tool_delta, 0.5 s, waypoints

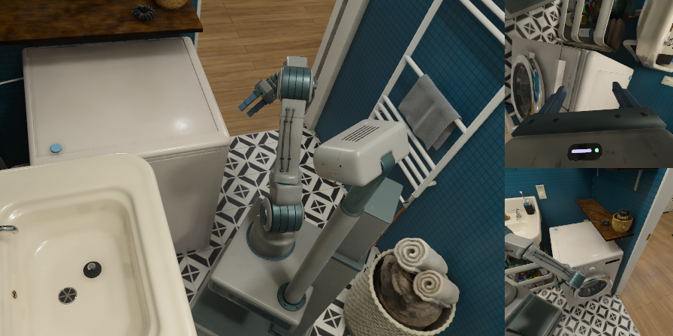R 171 1106 1104, -66 64 -40, -42 -75 -50, 89. Camera 2016, 14 79 60, 99 -17 0

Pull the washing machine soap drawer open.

R504415544462484516485
